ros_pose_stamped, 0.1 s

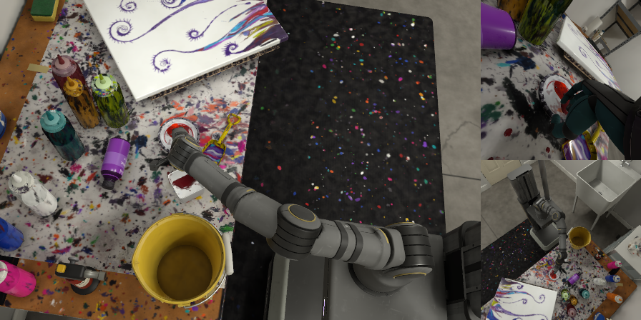R 597 -247 19, 0 0 -100, 28 -96 0, 14, tips 14 20 90, 14 59 91, 5 36 63. Camera 433 257 1116, 0 -41 -91, -99 -13 6
pose: {position: {x: 0.5971, y: -0.2474, z: 0.0191}, orientation: {x: -0.990, y: -0.141, z: 0.002, w: 0.002}}
gripper: {position: 0.0144}
thumb: {thumb_x: 0.0140, thumb_y: 0.0205, thumb_z: 0.0902}
index: {index_x: 0.0144, index_y: 0.0590, index_z: 0.0912}
middle: {middle_x: 0.0051, middle_y: 0.0361, middle_z: 0.0626}

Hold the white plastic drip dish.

pose: {position: {x: 0.5972, y: -0.2457, z: 0.0130}, orientation: {x: -0.990, y: -0.139, z: 0.001, w: 0.000}}
gripper: {position: 0.0146}
thumb: {thumb_x: 0.0140, thumb_y: 0.0203, thumb_z: 0.0902}
index: {index_x: 0.0144, index_y: 0.0592, index_z: 0.0913}
middle: {middle_x: 0.0051, middle_y: 0.0360, middle_z: 0.0626}
